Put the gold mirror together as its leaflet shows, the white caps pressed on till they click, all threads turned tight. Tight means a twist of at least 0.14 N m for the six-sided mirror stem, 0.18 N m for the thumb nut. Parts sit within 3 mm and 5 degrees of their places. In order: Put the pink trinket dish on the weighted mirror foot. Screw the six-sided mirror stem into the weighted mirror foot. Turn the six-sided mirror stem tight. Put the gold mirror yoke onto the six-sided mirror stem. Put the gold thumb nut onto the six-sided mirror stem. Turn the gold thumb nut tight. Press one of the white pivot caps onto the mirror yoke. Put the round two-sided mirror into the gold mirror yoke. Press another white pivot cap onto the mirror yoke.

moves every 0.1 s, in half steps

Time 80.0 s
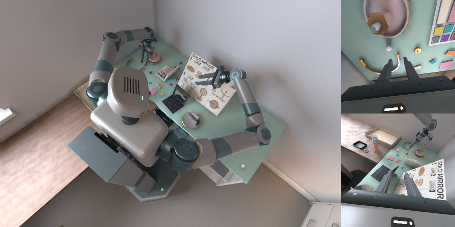C563 R548717423430561536542495591045e612695318 L442767508474593473572500430039e409675463

L487542481
L485556478
L486552481
L490536485
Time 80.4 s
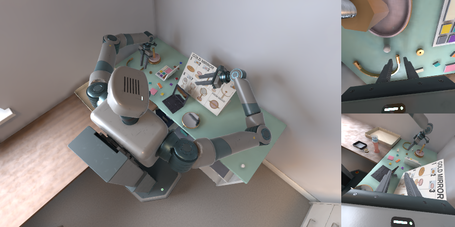C563 R548717423430561536541495591045e612695317 L440775505474593473572500430039e407679463

L494518490
L497506494503498499500
hold
hold
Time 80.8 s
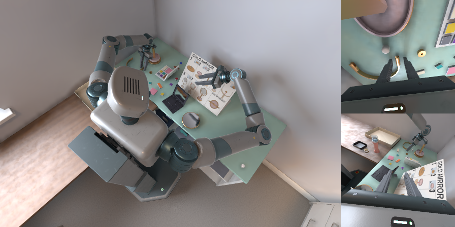C563 R548717423430561536541495591045e612695318 L439778504474593473572500431039e405681462

L501498498500500500500
L501498498500500500460
hold
hold
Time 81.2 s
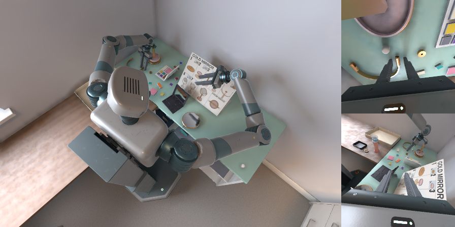C563 R548717423430561536541495591045e612695318 L440778504474593473572500431039e406681462

hold
hold
hold
L499496497
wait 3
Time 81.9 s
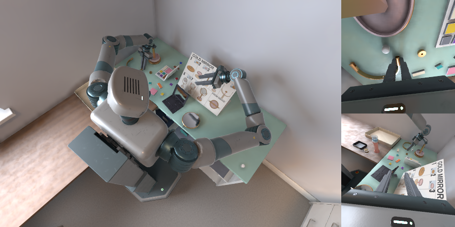C563 R548717423430561536541495591045e612695318 L439778504474593473572500431015e405681462

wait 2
L499494497
L499474497
L499450497
L501430498e494464506
